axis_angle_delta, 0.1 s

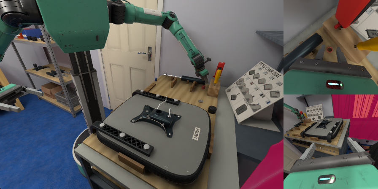R 292 -316 229, 63 73 -26, 76 -65 -1, 110. L 486 781 88, 24 47 -85, 89 -45 0, 40. Base. Camera 947 -195 523, -70 51 -51, 59 80 -1

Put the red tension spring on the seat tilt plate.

right position: 0.0 0.0 0.0; rotation: 0.99 -0.06 -0.10 0.1
left position: 0.0 0.0 -1.3; rotation: 0.57 -0.82 -0.08 0.1
base: 0.0 0.0 0.0
